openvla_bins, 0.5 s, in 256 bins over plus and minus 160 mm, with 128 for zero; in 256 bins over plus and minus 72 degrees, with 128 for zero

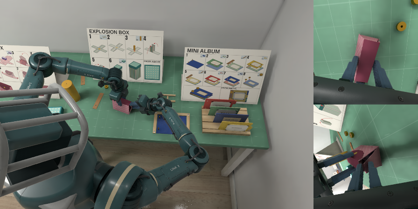R -124 5 1165, -75 2 66, 53 62 58, 13. L -187 -21 1176, 2 52 85, 39 -79 47, 35. Base. Camera 1056, -3 -52 -85

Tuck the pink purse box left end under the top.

118 121 125 129 126 129 31 128 128 128 128 128 128 76 128 128 128
